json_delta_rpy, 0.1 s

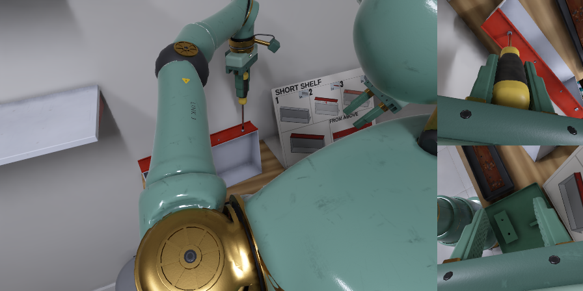R 394 -248 1140, 14 65 -75, 98 -20 1, 54. L 564 14 1189, -2 -1 -100, -73 69 1, 29. Base. Camera -80 229 1568, 74 -15 -66, -25 -97 -7

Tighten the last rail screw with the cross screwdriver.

{"left": {"position": {"x": 0.8, "y": -0.1, "z": 0.0}, "rotation": {"roll": 0.2, "pitch": -0.1, "yaw": 12.6}, "grip": 0.00}}
